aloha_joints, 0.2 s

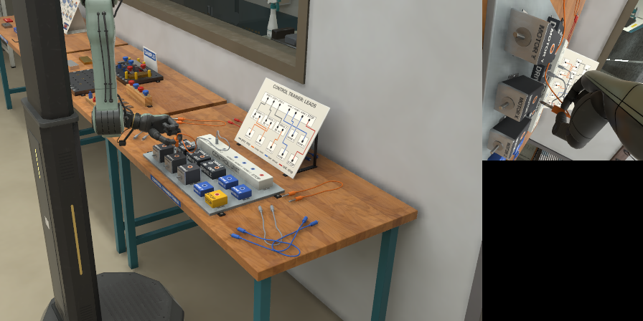R joints -68 -21 97 -74 -92 25, 357 57 134, 39 -87 -31, 91 41 -3, 1, tips 25 41 129, 24 68 131, 8 55 75, -13 52 67. Torso joints 774. Base. Camera -532 -1848 1078, 47 76 -44, 85 -52 1
[-1.191, -0.358, 1.693, -1.287, -1.600, 0.430, 0.01, 0.025, 0.041, 0.129, 0.024, 0.068, 0.131, 0.008, 0.055, 0.075, -0.013, 0.052, 0.067, 0.774, 0.000, 0.000, 0.000]

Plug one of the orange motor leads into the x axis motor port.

[-1.206, -0.335, 1.633, -1.304, -1.621, 0.428, 0.00, 0.026, 0.054, 0.122, 0.026, 0.056, 0.125, 0.008, 0.054, 0.076, -0.013, 0.052, 0.067, 0.774, 0.000, 0.000, 0.000]
